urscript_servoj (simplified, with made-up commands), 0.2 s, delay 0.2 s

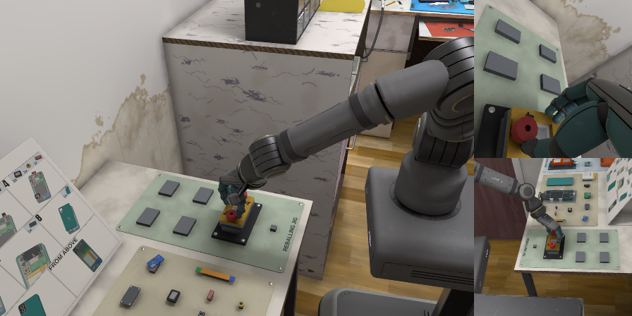R joints -79 34 -59 112 -9 35 77, 472 120 57, 0 0 -100, 75 -67 0, 38, tips 20 12 104, 18 62 105, 3 62 105. Torso joints 496. Base. Camera 309 728 660, 19 -78 -60, -98 -21 -4
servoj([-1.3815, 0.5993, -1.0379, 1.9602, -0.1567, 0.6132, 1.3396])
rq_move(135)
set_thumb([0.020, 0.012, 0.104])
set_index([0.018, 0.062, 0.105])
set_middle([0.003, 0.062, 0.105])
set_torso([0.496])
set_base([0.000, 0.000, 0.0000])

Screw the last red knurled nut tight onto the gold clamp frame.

servoj([-1.3978, 0.6474, -1.0068, 1.8801, -0.1269, 0.6823, 1.3863])
rq_move(214)
set_thumb([0.027, 0.037, 0.098])
set_middle([0.003, 0.063, 0.105])
set_base([0.000, 0.000, -0.0005])
